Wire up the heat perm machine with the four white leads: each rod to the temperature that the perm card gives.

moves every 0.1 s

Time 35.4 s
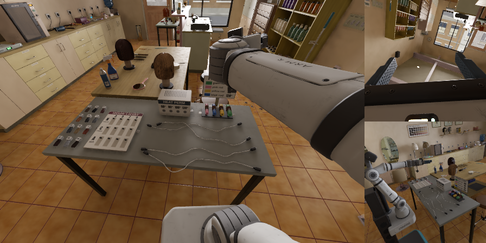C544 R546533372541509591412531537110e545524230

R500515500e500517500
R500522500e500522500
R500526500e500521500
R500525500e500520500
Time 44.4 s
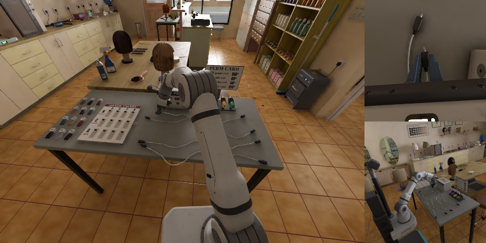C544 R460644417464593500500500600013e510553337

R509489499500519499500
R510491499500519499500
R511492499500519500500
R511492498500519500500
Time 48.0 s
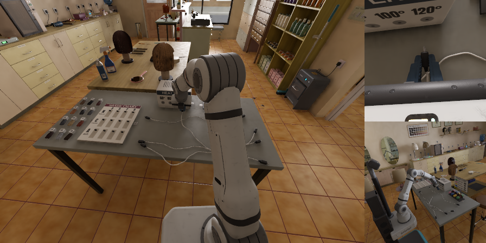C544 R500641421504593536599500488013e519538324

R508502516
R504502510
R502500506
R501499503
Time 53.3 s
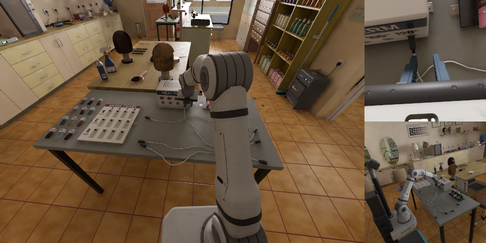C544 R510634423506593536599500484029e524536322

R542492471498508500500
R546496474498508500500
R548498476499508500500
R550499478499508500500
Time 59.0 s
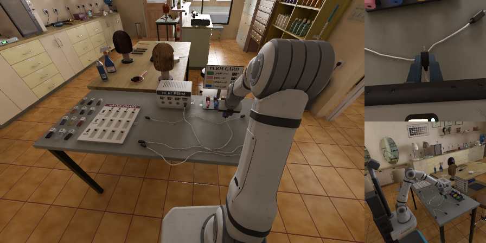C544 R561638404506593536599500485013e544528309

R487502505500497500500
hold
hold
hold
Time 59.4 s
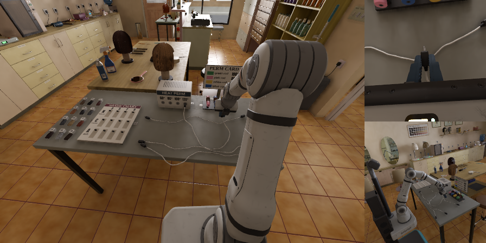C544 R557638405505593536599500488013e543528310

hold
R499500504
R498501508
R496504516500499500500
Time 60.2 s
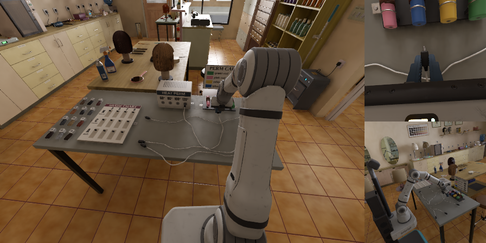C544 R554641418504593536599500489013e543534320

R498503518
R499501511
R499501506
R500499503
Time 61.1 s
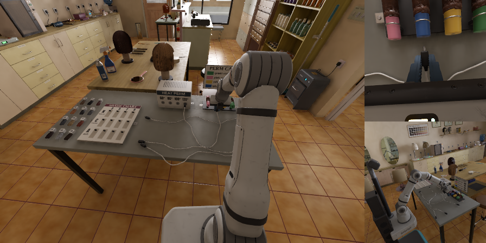C544 R554642423504593537599500490013e543537324

R501500507
R501500508
R501500508
R501500507
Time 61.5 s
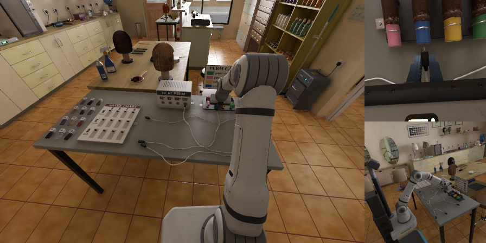C544 R554642425504593537599500489013e543539326

R501500506
R501500506
R501500507
R501500509
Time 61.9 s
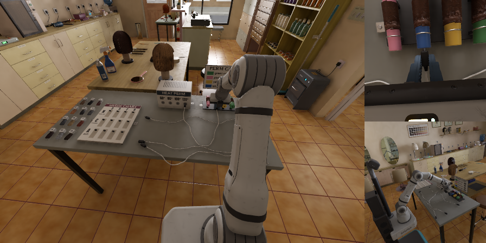C543 R554642428504593536599500490013e544540328

R501500509
R501500510
R501500509
R501500510
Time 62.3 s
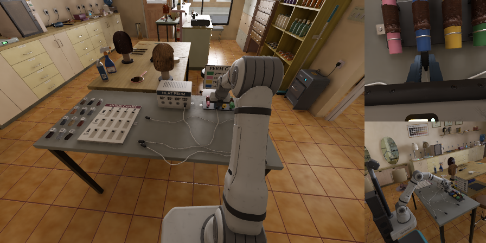C543 R555642430504593535599500489013e544541330

hold
R501501511
hold
hold
R501501508
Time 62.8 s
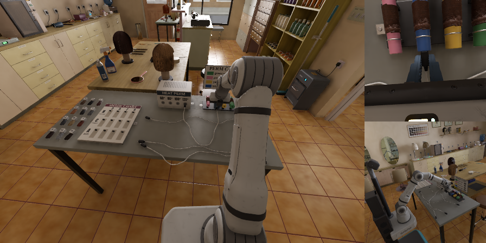C543 R555642430504594535599500489013e544541330

R500501505
R500501502
R500500499
hold
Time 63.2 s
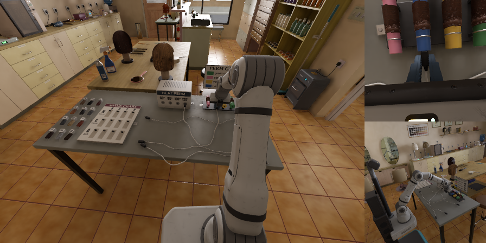C544 R554642429504593537599500489013e543540328

hold
R500500499500500500516
hold
hold
hold
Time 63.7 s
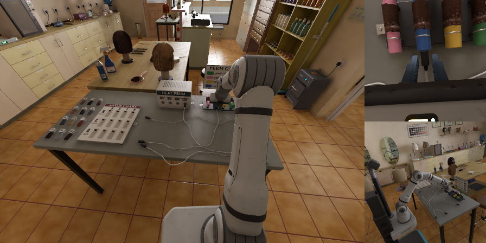C544 R554642429504593537599500489029e543540328

hold
hold
R500497498
R500493496
R500488490500501500500
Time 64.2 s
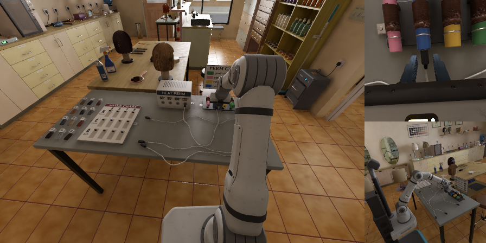C544 R554641428504593537599500490029e543539327

R501486485499503500500
R505485481499507500500
R509486481499511500500
R514489483499515500500
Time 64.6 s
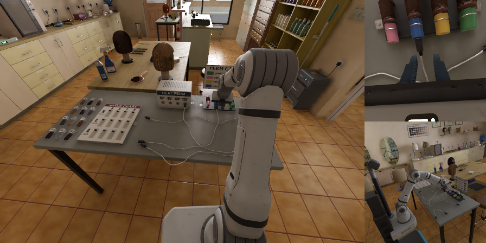C544 R556636422507593536598500482029e543534320

R518492486500517500500
R522497490500518500500
R524498493499518500500
R525500496499517500500
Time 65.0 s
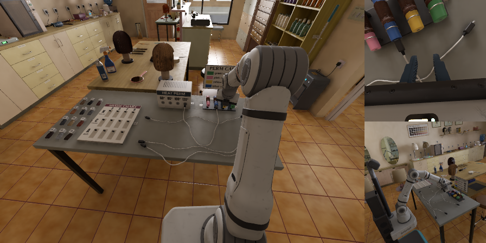C544 R564633416515593533591500458029e544533318

R525501498500517500500
R524502499500518500500
R524504501500518500500
R524505502500518500500
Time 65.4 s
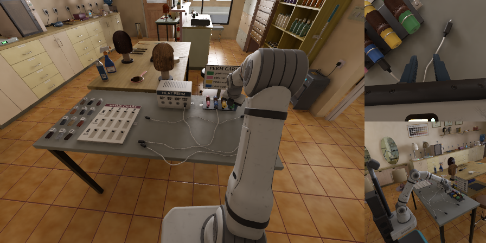C544 R576634416523594526575500434029e547535320

R524506502501518499500
R524506502501517499500
R523507502501517499500
R522509501501518499500
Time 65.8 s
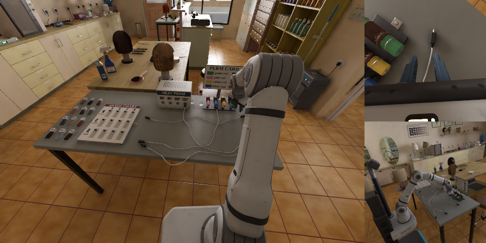C544 R586637417530593520555500416029e550539325

R521510502501517498500
R520511501500515499500
R517510501500513499500
R512508500501510499500
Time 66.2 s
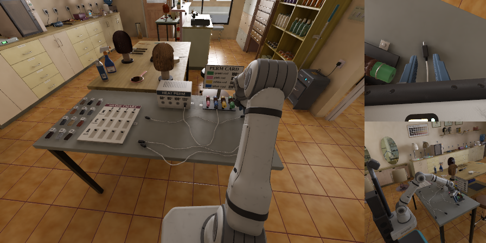C544 R594641417535593514536500407029e553544330

R507506500500506499500
R503503500
hold
hold
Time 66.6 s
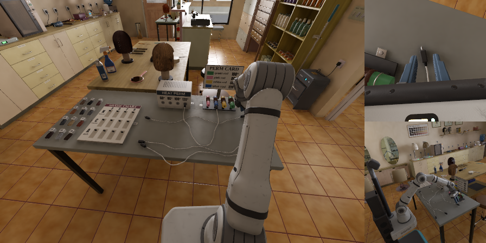C544 R596643417537592511529500404029e554545332

hold
R500502501501497500500
R500504501501494500500
R501508501500492500500
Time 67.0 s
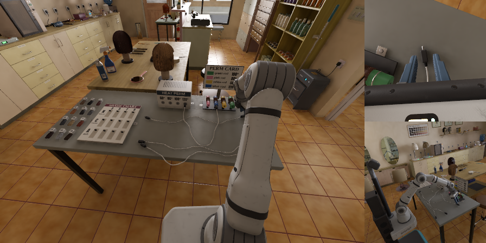C544 R596644418537592513533500406029e554545332

R501512502500491500500
R500515502500493500500
R500514501
R500511500500499500500
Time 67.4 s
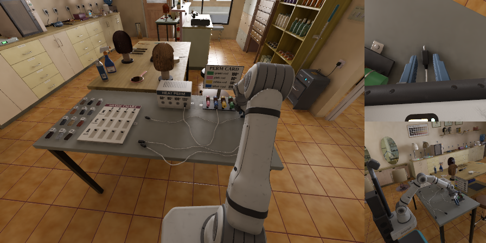C544 R596650418535592516542500409029e555546333

R500507500
R500503500
hold
hold
R500500499
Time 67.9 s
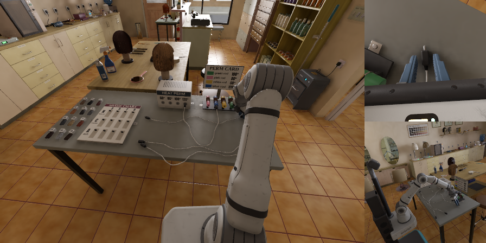C544 R596651419535592517542500409029e555547334

R500500499500500500471
hold
hold
hold
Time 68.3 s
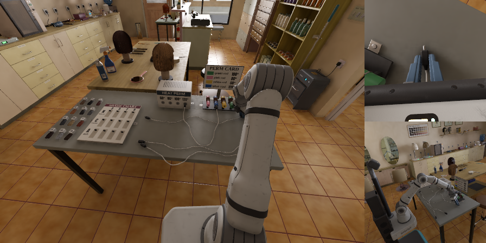C544 R596652418535592517542500409013e555547334

hold
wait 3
R500497500500499500500
R500493500500498500500
R499488500499494500500
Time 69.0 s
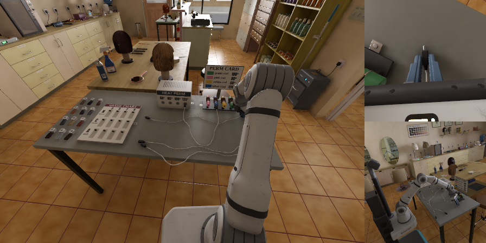C544 R596650418535592517543500410013e555547333

R497485499499491501500
R495484498500487501500
R494484497500484501500
R493485496499482501500
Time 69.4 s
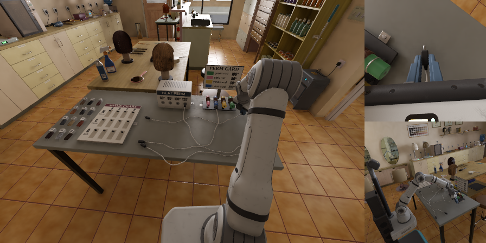C544 R595644418530593523559500419013e555542328

R492487495499482501500
R491489494499482500500
R489490492500482500500
R488492492500482500500
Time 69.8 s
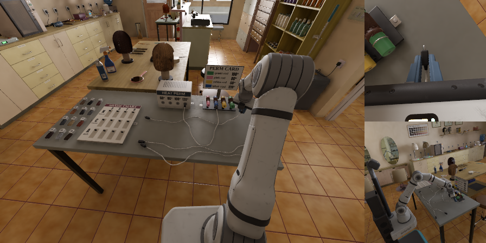C544 R591639415523593529579500438013e554537322

R488493492500482500500
R486496493500482500500
R485499494500482500500
R486501498501482500500
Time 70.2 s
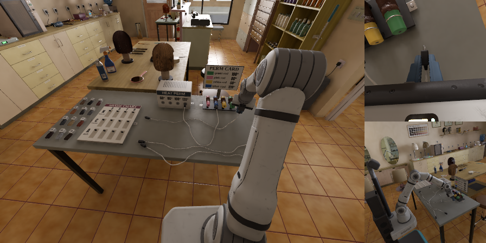C544 R586637412516593534591500458013e553534317

R487504502501483500500
R489507508501484500500
R491509512500486500500
R495509514500490500500
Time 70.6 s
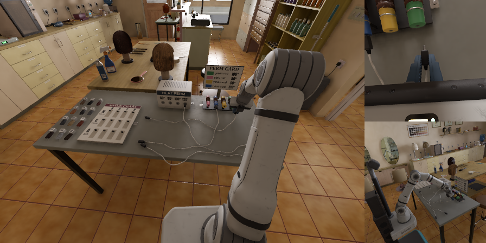C544 R580640415506592538599500484013e553535319

R498507514501494500500
R500505510
R501503507
hold
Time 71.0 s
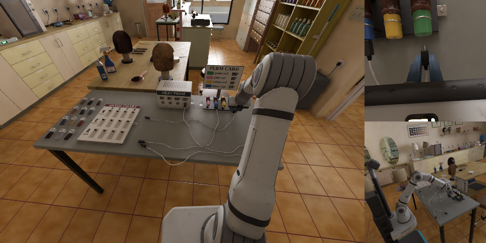C544 R580642419504592539599500489013e554538323

hold
hold
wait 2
R500499502
R500498504
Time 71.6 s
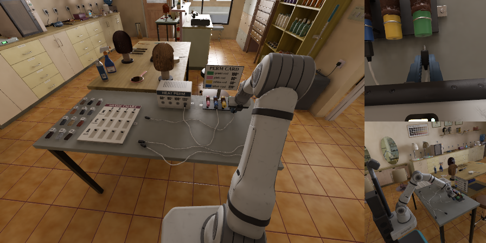C544 R580642420504592539599500489013e554538323

R501498507
R502497508
R502498508
R501499507
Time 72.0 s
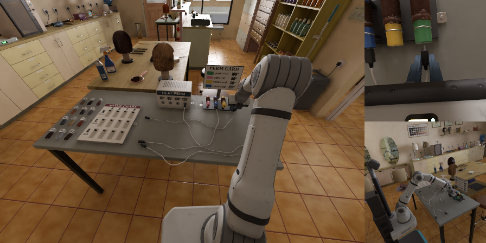C544 R580641423504592539599500489013e555539325

R500500506
R500500507
R501499507
R501500508
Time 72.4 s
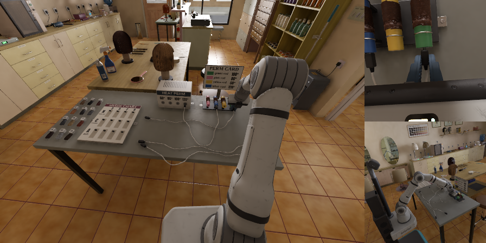C543 R580641425504592538599500489013e555541327

R501500509
R501500510
R501500510
R501500511
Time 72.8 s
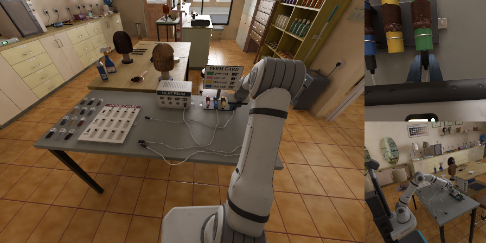C543 R581641427504593537599500489013e555542329

hold
hold
R501500508
R500500505
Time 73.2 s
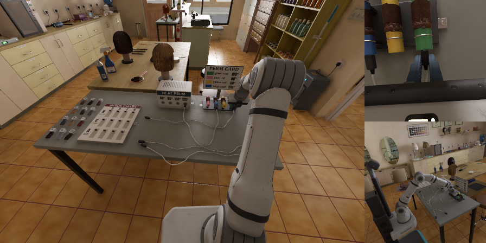C543 R581641427504593537599500489013e555542328

R500500502
R500500499
hold
hold
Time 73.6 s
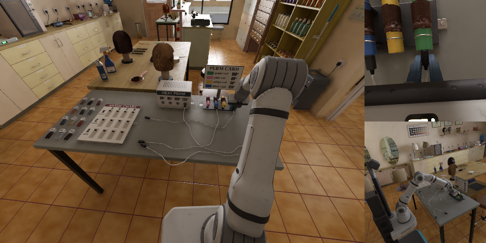C544 R580641426504592539599500489013e555541327

R500500499500500500516
hold
hold
hold
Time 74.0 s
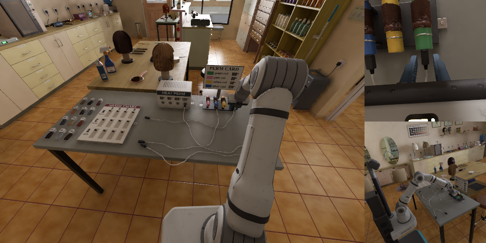C544 R580642426504592539599500489029e555541327

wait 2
R499496498
R498492495
R493488489500498500500
R487485485499497500500
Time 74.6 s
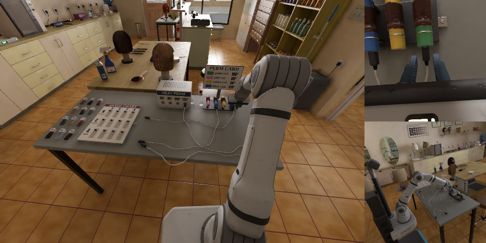C544 R579639424504592539599500490029e554538324

R475484482499494500500
R464486481499491500500
R454489484499488500500
R449493488499487500500
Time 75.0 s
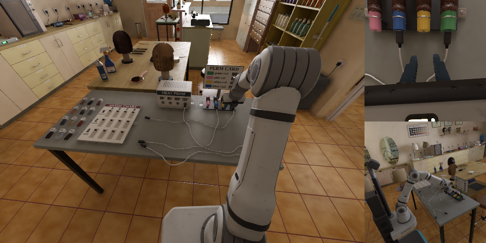C544 R565633416499592538600500502029e548532316

R445496492499486500500
R444497494499486500500
R444498496499486501500
R445499497499485501500
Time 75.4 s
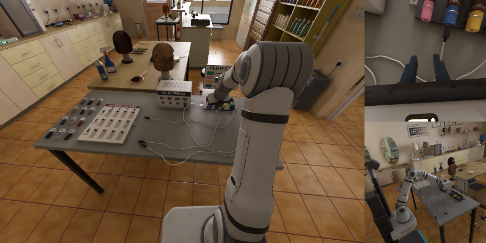C544 R541632413492593536597500523029e540529313

R445500499500485500500
R444501500500486500500
R444502500500486501500
R444502500500486501500
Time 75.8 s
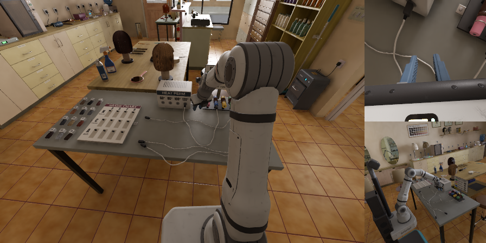C544 R521632413486593534592499540029e533530314

R445503500500486500500
R444503501500486500500
R445504502500486501500
R445504502500486501500
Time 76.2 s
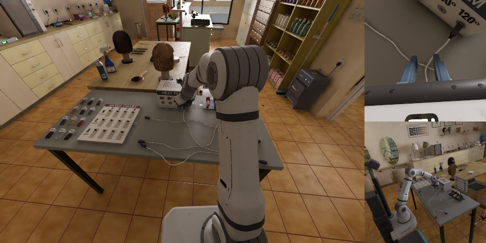C544 R497633413479593530581499559029e525533317

R445505502500486501500
R445506501501485501500
R445507502501486501500
R446508502500486501500
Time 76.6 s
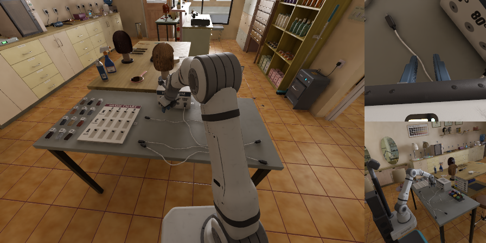C544 R470636414471593525565500576029e515538322

R447510501500486501500
R450511501501487501500
R456511500501489501500
R465510500500491501500
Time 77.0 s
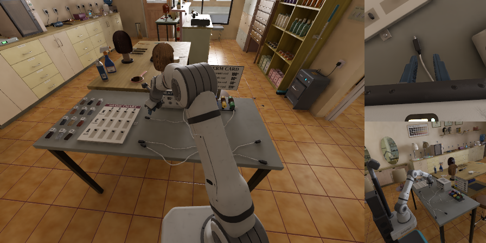C544 R449640414467592519549500587029e505546328

R477508500500494501500
R487505500501496501500
R494502500
hold
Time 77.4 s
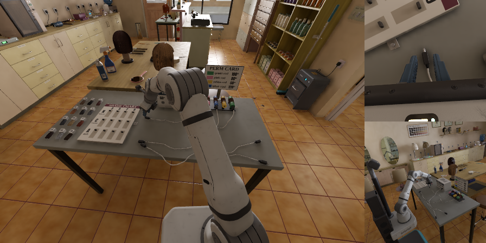C544 R442643414464592518543500590029e502549330

hold
hold
hold
R501501500500498500500
R501504499500495500500
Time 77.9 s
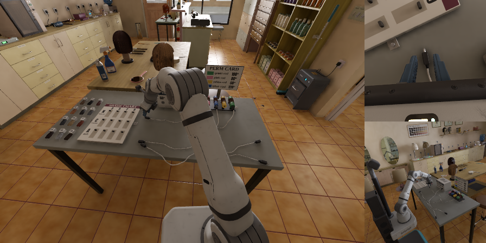C544 R442643414464592517542500591029e502549330

R501508499499492500500
R501511499499491500500
R501513499500493500500
R501513499
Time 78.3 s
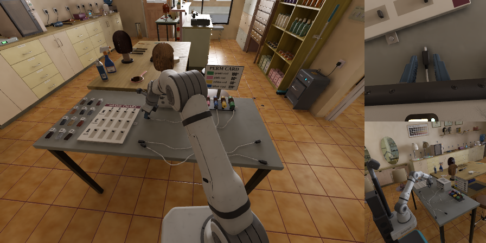C544 R442648413462592512532500595029e502552333

R500511499
R500509500
hold
hold
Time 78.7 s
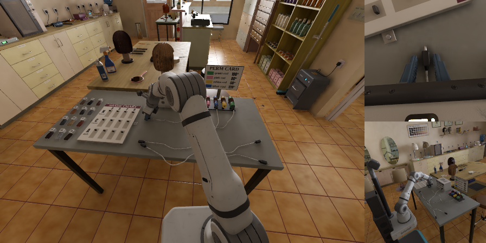C544 R443651413462592512532500595029e501553334

hold
hold
R500500500500500500471
hold
hold
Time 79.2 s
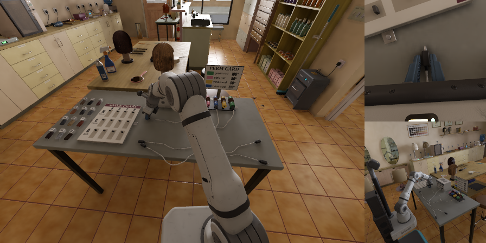C544 R443651413462592512532500595017e501553334

hold
hold
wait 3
R501496500
R502492500500502500500
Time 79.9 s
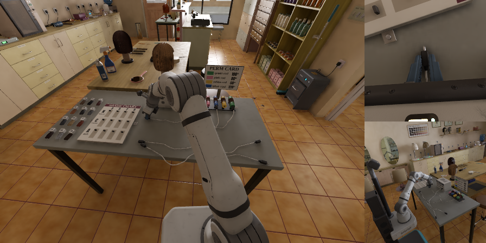C544 R443651413462592512532500595013e502553333

R505486501500506500500
R508483501500510499500
R513482501500514499500
R516483501500517499500
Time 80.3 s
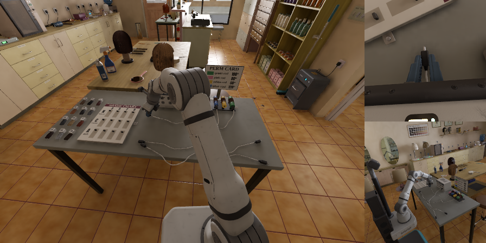C544 R446644414465592517544500590013e504549330

R519485500499518499500
R521487500499518499500
R523490500500519499500
R524492501500519500500
